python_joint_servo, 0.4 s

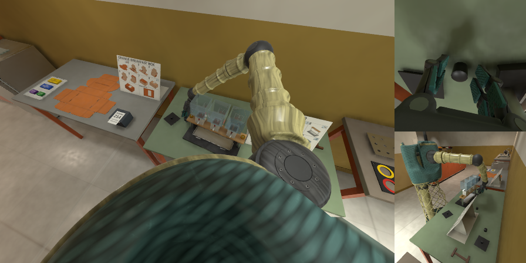R joints 92 47 42 85 -54 -36 -81, 737 -359 768, 0 34 -94, -100 -3 -1, 56. Torso joints 803. Base. Head -34 57. Camera 108 -41 1637, 45 -30 -84, -56 -83 0
arm.servo_j([1.599, 0.828, 0.725, 1.475, -0.938, -0.624, -1.411])
arm.gripper.move(0.056)
torso.move(0.803)
base.move(0.000, 0.000, 0.000)
head.move(-0.599, 0.999)

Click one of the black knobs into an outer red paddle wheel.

arm.servo_j([1.597, 0.828, 0.727, 1.473, -0.935, -0.625, -1.414])
arm.gripper.move(0.015)
head.move(-0.597, 0.999)
